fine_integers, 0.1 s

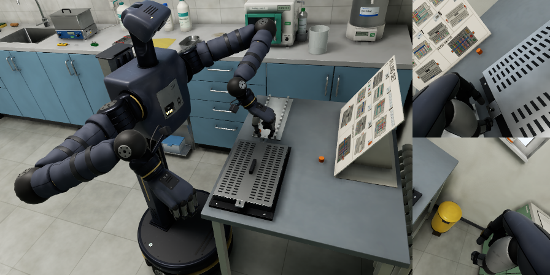R 459 -401 1083, 0 0 -100, 100 0 0, 5, tips 15 33 124, 16 61 125, 6 44 74, -10 40 66, -21 39 59. L 445 128 936, 0 1 -100, -99 -17 0, 13, tips 15 -26 125, 15 -66 125, 7 -42 69, -10 -41 63, -22 -40 56. Base. Camera 834 -764 1707, -48 63 -61, 85 52 -13
45946,-40116,108287,22175,22228,38,475,1504,3257,12445,1571,6112,12507,624,4351,7408,-966,4006,6600,-2111,3932,5949,44458,12839,93591,-23982,20262,85,1278,1535,-2622,12461,1518,-6619,12524,679,-4179,6942,-956,-4077,6275,-2157,-4000,5570,0,0,0

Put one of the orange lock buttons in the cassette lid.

45942,-40118,108284,22176,22228,40,491,1511,3236,12449,1558,6106,12503,615,4406,7320,-973,4066,6517,-2089,3935,5953,44471,12829,94179,-23982,20261,87,1264,1534,-2714,12469,1480,-6577,12527,675,-4199,7126,-962,-4043,6540,-2154,-4009,5753,-15,0,-1
